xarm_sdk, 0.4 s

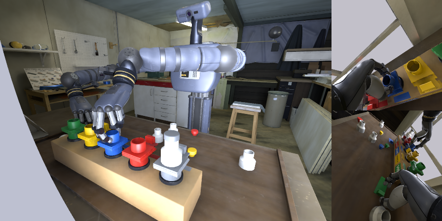R 614 -270 57, 0 0 -100, 23 97 0, 36, tips 15 21 125, 24 72 126, 7 72 126, -10 40 66, -21 39 60. L 730 33 140, 2 10 -99, -99 -15 -3, 27, tips 16 -25 124, 24 -67 125, 6 -67 125, -10 -43 56, -22 -42 51. Base. Camera 972 344 321, -82 -49 -29, -51 86 0
right.set_servo_cartesian([613.8, -269.8, 56.7, 179.9, -0.1, 166.7])
right.set_gripper_position(317)
right.move_thumb(15.3, 21.3, 124.7)
right.move_index(24.2, 71.8, 125.8)
right.move_middle(7.1, 72.3, 126.1)
right.move_ring(-9.9, 40.0, 65.8)
right.move_little(-21.3, 39.2, 59.6)
left.set_servo_cartesian([730.5, 32.9, 139.8, -178.2, 5.6, -81.5])
left.set_gripper_position(240)
left.move_thumb(15.7, -24.9, 123.6)
left.move_index(24.0, -67.0, 125.0)
left.move_middle(6.3, -67.0, 125.0)
left.move_ring(-10.0, -43.2, 55.9)
left.move_little(-21.7, -41.6, 51.1)
base.move(0.0, 0.0, 0.0)

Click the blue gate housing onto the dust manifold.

right.set_servo_cartesian([614.0, -269.9, 48.8, 179.9, -0.1, 166.8])
right.set_gripper_position(238)
right.move_thumb(15.3, 26.3, 124.7)
right.move_index(24.2, 65.8, 125.8)
right.move_middle(6.1, 66.3, 126.1)
right.move_ring(-9.9, 40.4, 65.5)
right.move_little(-21.1, 39.2, 59.7)
left.set_servo_cartesian([730.7, 32.8, 140.6, -178.2, 5.7, -81.5])
left.set_gripper_position(106)
left.move_thumb(17.3, -43.9, 118.1)
left.move_index(22.5, -58.0, 122.5)
left.move_middle(5.8, -58.0, 122.0)
left.move_ring(-10.3, -42.6, 56.1)
left.move_little(-21.3, -41.6, 51.1)
base.move(-0.1, 0.0, 0.0)
